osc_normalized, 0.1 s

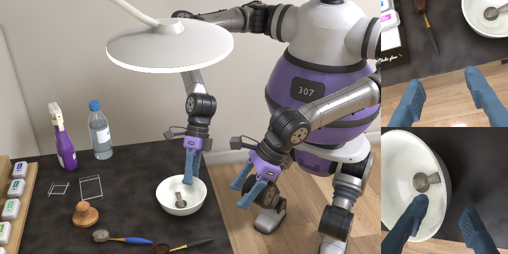R 666 -133 49, 48 14 -86, -83 -23 -50, 40. L 729 64 136, 36 -36 -86, -71 -71 0, 50. Camera 1373 408 811, -67 -50 -55, -58 81 -4

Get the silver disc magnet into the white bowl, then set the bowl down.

[-0.039, -0.013, 0.103, 0.000, 0.000, 0.000, 0.20, 0.000, 0.000, 0.000, 0.000, 0.000, 0.000, 0.00]
